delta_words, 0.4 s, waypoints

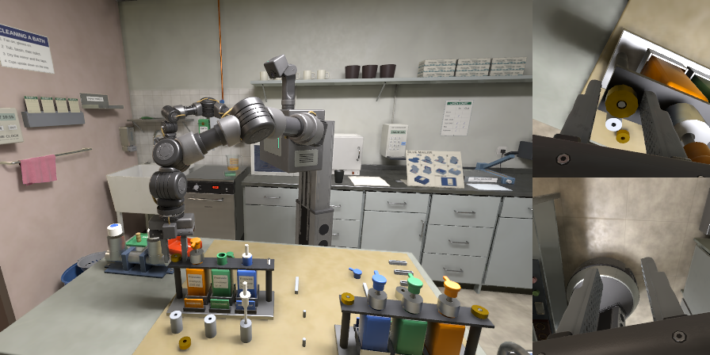R -559 300 1531, 0 100 -1, -12 1 99, 38. L -254 396 652, 0 100 0, 99 0 13, 37. Base. Camera 553, 0 25 97, 100 0 0

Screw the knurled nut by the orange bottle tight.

R right 0 tipaway 0 L right 1 ccw 48 B500500500
